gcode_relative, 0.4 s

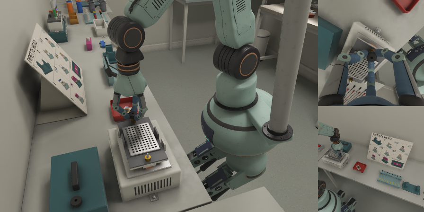R 337 131 139, 0 0 -100, -98 -21 0, 20, tips 0 -17 146, 17 10 146, -15 9 146. Base. Camera 343 715 587, -12 -80 -59, -99 15 0

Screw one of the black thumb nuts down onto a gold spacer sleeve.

G91 G1 X-0.3 Y0.0 Z-2.7 A0.0 B0.0 C0.0 S4.9
